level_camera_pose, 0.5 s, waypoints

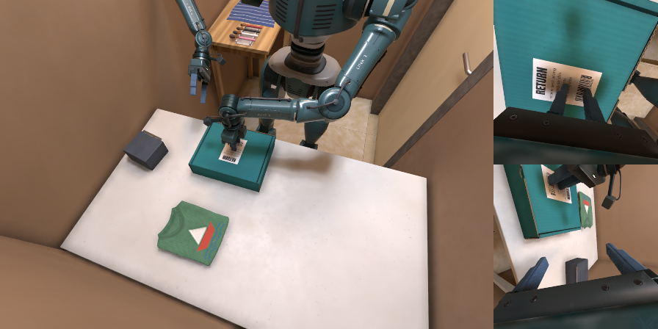R -213 644 668, -12 51 -85, -7 -86 -51, 110. L -75 745 512, 0 100 2, 33 -2 94, 29. Base. Camera 832, -4 87 49, 100 4 0
R447661417488551415493414449110 L481686378500600502533498594029 B500500500

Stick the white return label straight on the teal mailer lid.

L481688378500600502533498594029
